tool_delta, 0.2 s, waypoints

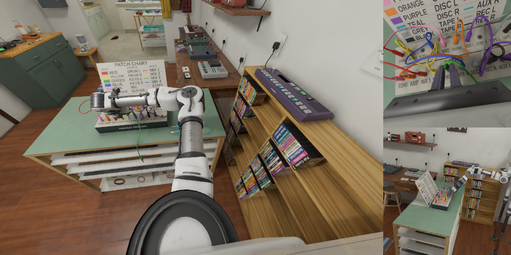R -374 486 544, -8 79 61, 99 -1 13, 13. Base. Camera 1357, 0 75 66, 100 0 0

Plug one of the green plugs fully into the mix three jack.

R496500504500500500487 B500500500
